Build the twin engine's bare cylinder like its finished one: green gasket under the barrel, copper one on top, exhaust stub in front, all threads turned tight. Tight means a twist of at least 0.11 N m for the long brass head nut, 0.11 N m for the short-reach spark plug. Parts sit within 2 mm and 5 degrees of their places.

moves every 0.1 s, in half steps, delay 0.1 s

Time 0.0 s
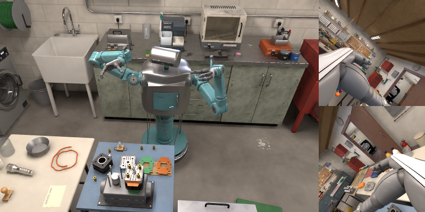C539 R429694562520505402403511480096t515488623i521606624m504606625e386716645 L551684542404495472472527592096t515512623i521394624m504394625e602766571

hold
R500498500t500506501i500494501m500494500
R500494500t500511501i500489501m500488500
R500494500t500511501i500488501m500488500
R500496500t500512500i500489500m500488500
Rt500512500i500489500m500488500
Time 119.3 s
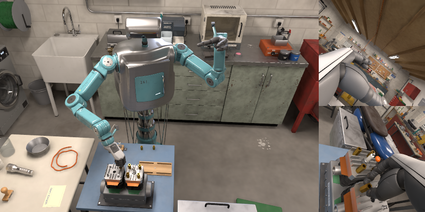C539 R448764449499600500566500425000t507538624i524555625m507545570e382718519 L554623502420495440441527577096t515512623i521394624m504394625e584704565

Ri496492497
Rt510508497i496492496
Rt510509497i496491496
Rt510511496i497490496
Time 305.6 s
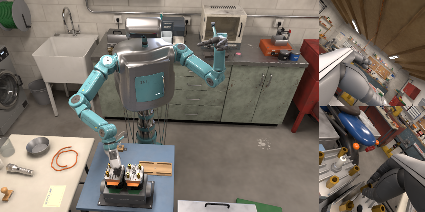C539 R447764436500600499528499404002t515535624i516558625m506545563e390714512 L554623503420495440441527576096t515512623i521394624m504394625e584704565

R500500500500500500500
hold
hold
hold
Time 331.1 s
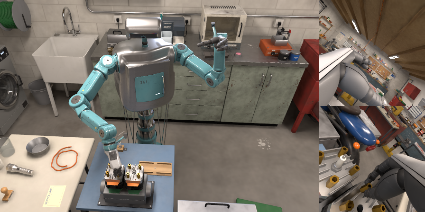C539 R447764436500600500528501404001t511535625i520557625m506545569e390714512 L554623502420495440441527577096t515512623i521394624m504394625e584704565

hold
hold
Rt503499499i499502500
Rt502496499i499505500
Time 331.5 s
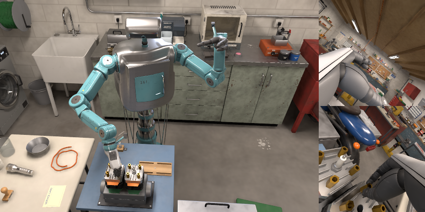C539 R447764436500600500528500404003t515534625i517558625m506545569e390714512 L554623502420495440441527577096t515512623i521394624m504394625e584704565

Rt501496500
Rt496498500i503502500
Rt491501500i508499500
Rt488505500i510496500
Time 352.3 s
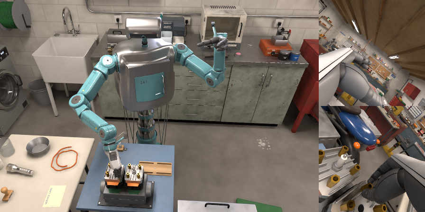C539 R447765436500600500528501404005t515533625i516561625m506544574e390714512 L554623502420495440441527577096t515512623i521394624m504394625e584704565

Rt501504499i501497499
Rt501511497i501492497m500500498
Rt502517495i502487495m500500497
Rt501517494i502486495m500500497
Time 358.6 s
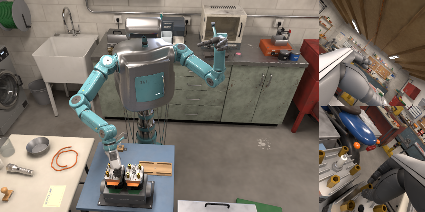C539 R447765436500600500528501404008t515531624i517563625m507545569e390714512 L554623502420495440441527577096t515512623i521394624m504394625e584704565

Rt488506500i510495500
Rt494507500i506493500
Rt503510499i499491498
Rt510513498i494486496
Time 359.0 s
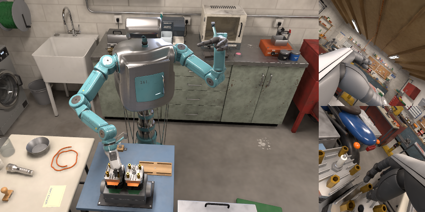C539 R447765436500600500528501404000t503536624i527557625m507545569e390714512 L554623502420495440441527577096t515512623i521394624m504394625e584704565

Rt513515497i494485495
Rt514509499i496491497
Rt514509498
Rt513511497i496490495
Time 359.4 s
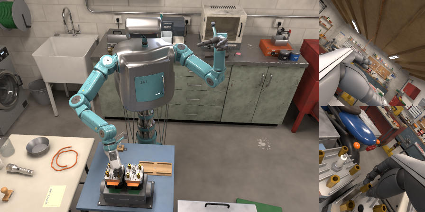C539 R447765436500600500528500404000t507538625i524554625m507545569e390714512 L554623502420495440441527577096t515512623i521394624m504394625e584704565

Rt512513495
Rt512514495i497488494
Rt511516494i497487494
hold
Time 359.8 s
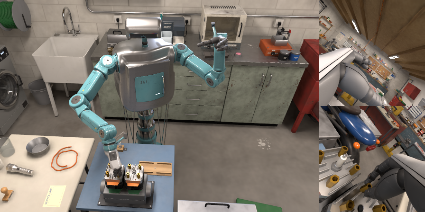C539 R447765436500600500528500404000t510535625i521556625m507545569e390714512 L554623502420495440441527577096t515512623i521394624m504394625e584704565

Rt510518493
hold
Rt504499499i498503500
Rt504495500i498506500
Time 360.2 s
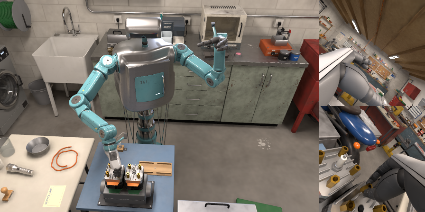C539 R447765436500600500528500404002t512535624i517557625m507545569e390714512 L554623502420495440441527577096t515512623i521394624m504394625e584704565

Rt503496500
Rt497498500i504503500
Rt491502500i509499500
Rt488505500i511496500
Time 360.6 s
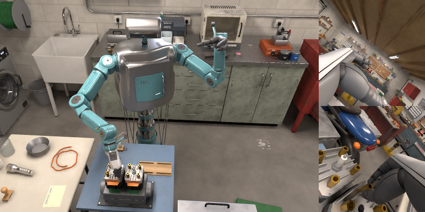C539 R447765436500600500528501404009t513530624i518563625m507545569e390714512 L554623502420495440441527577096t515512623i521394624m504394625e584704565

Rt491507500i508494500
Rt499508499i501491498
Rt508512498i496487496
Rt513515497i494485495
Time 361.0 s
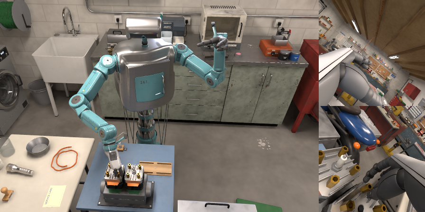C539 R447765436500600500528501404000t504538624i526555624m507545569e390714512 L554623502420495440441527577096t515512623i521394624m504394625e584704565

Rt514509499i495490497
hold
Rt514510498
Rt514511496i497490495
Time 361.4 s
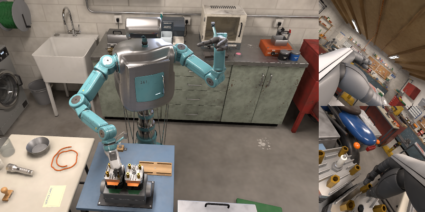C539 R447765436500600500528500404000t506538625i523554625m507545569e390714512 L554623502420495440441527577096t515512623i521394624m504394625e584704565

Rt514513495i496489494
Ri496488494
Rt514515494
hold
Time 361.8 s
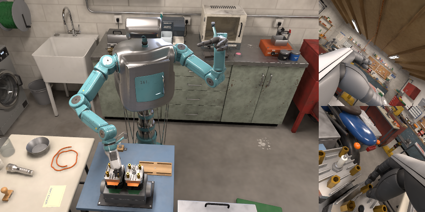C539 R448765436500600500529500404000t505536624i519555624m507545569e390714512 L555623502420495440441527576096t515512623i521394624m504394625e584704565

hold
Rt511498501i497504501
Rt511495501i497507500
Rt510495501i497506500
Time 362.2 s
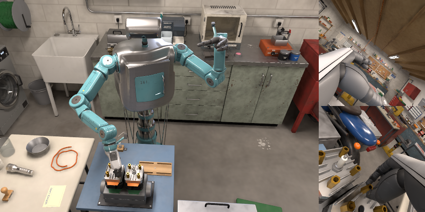C539 R447765436500600500528501404005t511533624i516560625m507545569e390714513 L554623502420495440441527577096t515512623i521394624m504394625e584704565

Rt501497500i501504500
Rt493500500i506501500
Rt489504500i510497500
Rt489506500i510494500
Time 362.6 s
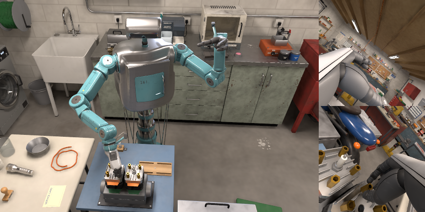C539 R447765436500600500528501404007t508531624i522562625m507545569e390714512 L554623502420495440441527577096t515512623i521394624m504394625e584704565

Rt496507500i505493500
Rt505510499i498490498
Rt512514497i494486495
Rt512514497i494486495
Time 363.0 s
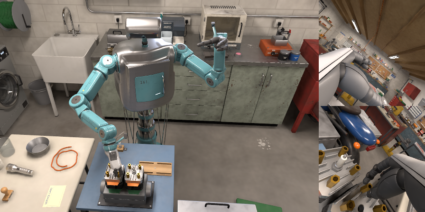C539 R447765436500600501528501404000t505539624i525553624m507545569e390714512 L554623502420495440441527577096t515512623i521394624m504394625e584704565

Rt513509499i496491497
Rt514509498i497491496
Rt514511497
Rt514512496i497490495
Rt514513495i496489494
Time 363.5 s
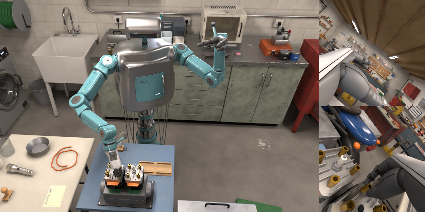C539 R447765436500600500528500404000t506538624i522554625m507545569e390714512 L554623502420495440441527577096t515512623i521394624m504394625e584704565

Rt515514495i497488494
Rt515515495
Rt516516495i500488495
hold
Rt512509497i499493497
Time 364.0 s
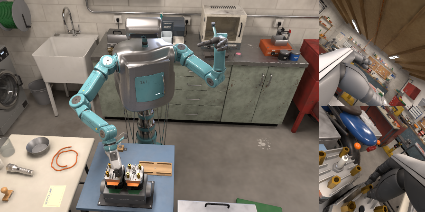C539 R448765436500600500529500404000t504537623i518555624m507545569e391714512 L555623502420495440441527577096t515512623i521394624m504394625e584704565

Rt512499500i498503500
Rt512493501i497509501
hold
hold
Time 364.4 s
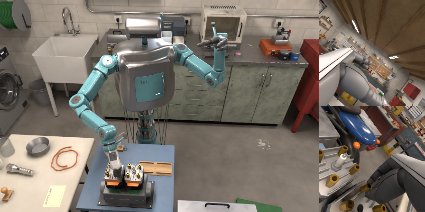C539 R447765436500600500528500404006t513532624i516561625m507545569e390714513 L554623502420495440441527577096t515512623i521394624m504394625e584704565

Rt500499500i500501500
Ri501500500
Rt501500500i500501500
Rt501500500i499500500m500500502
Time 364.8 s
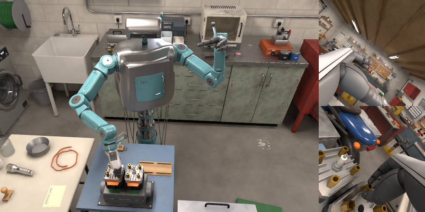C539 R447765436500600500528501404009t515530624i516563625m507545569e390714512 L554623502420495440441527577096t515512623i521394624m504394625e584704565

Ri499500500m499500502
Rm499500502
R500486500t500495500i500505500m500500502
R500464500m500500502
R497450518m500500502
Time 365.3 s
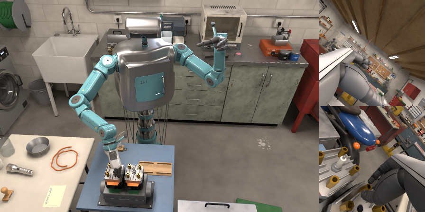C539 R447761436500600500528500404015t516526624i515567625m506544572e390713512 L554623502420495440441527577096t515512623i521394624m504394625e584704565

R491454551500502500500i500501500
R486468583500504500500m500499501
R483486603500506500500m500499501
R483496609500506500500
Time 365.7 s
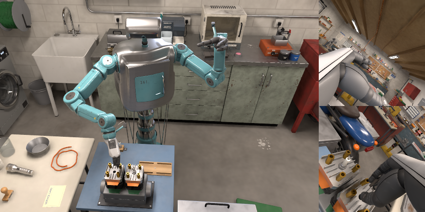C539 R445754451500600499526499403016t515525624i515568625m506544574e379710518 L554623502420495440441527577096t515512623i521394624m504394625e584704565

R482500611502506500500
R482506613502506500500e449480539
R482512613502506500500e453476537
R482522611502506500500e459484537
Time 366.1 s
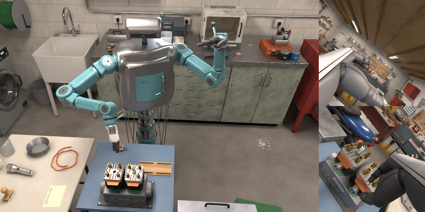C539 R441755475500600499521499402016t515525624i515568625m506543574e368707526 L554623502420495440441527577096t515512623i521394624m504394625e584704565

R485536607502506500500
R485548601502506500500
R486560593502506500500
R489552569
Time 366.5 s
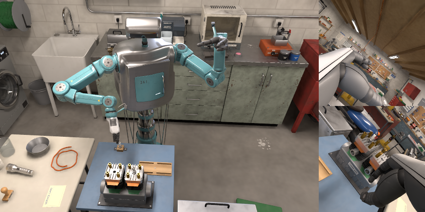C539 R438764496500600499517499401016t515525624i515568625m506543574e362707533 L554623502420495440441527577096t515512623i521394624m504394625e584704565

R496526536
hold
hold
hold
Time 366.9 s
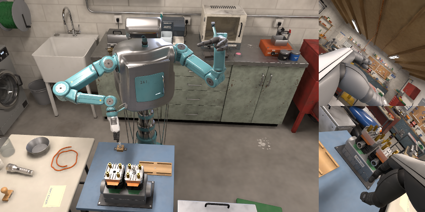C539 R438768501500600500517500401016t515525624i515568625m506543574e361708535 L554623502420495440441527577096t515512623i521394624m504394625e584704565

hold
R500502498
L500496500
R500502500e502494500 L500488502e500488502
Re504488502 L500478502e498478504
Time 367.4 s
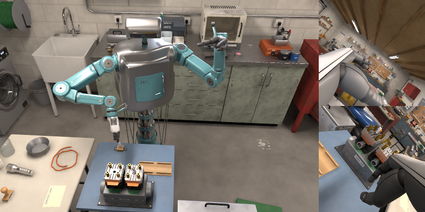C539 R438768500499600500517500401016t515525624i515568625m506543574e362707535 L554622502420495440441527577096t515512623i521394624m504394625e584703565

Re504484504 L500472502e498472506
R500504502e506482504 L498468500e498468506
Re506480504 L500464500e496464506
Re506478504 L500462500e496462506
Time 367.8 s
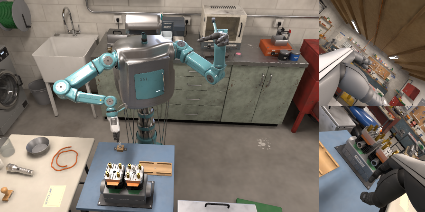C539 R438768500499600500517500401016t515525624i515568625m506543574e363704535 L554616503420495440441527577096t515512623i521394624m504394625e583696566

Re506478504 L500462500e496462506
R500500500e506480506 L500462498e498462504
Re506482506 L500466498e498464504
R500498500e506482504 L500470498e498470504
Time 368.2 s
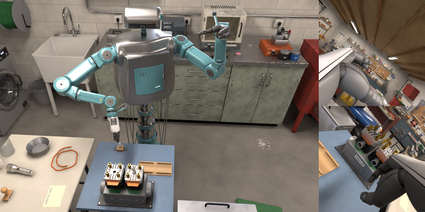C539 R438768501499600500517500401016t515525624i515568625m506543574e364699536 L554607503420495440441527577096t515512623i521394624m504394625e583688567

R500498500500502500500e504484502 L500476500e498476502
Re504490502 L500484500e500484500
L500492498
hold
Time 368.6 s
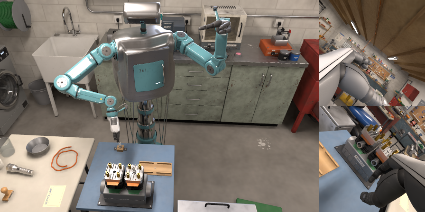C539 R438768501500600500516500401016t515525624i515568625m506543574e365697537 L554603502420495440441527577096t515512623i521394624m504394625e582684568

L500498500
hold
hold
R498504506
R494530534500502500500
